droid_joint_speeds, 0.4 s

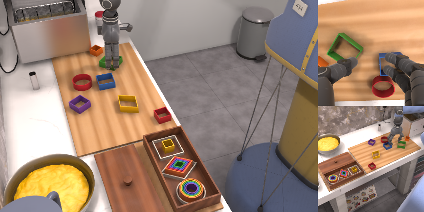R joints 113 57 -121 108 -76 3 66, 719 -449 92, 5 -6 -100, 30 95 -5, 57, tips 0 -40 177, 15 39 178, -15 39 179. Torso joints 641. Base. Camera 1139 753 958, -35 -66 -67, -88 47 0

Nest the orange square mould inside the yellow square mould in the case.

[0.03, 0.21, -0.03, -0.14, -0.04, -0.09, 0.34, 0.63, 0.000, 0.000, 0.000, 0.000, 0.000, 0.000, 0.000, 0.000, 0.000, 0.002, 0.000, 0.000, 0.000]
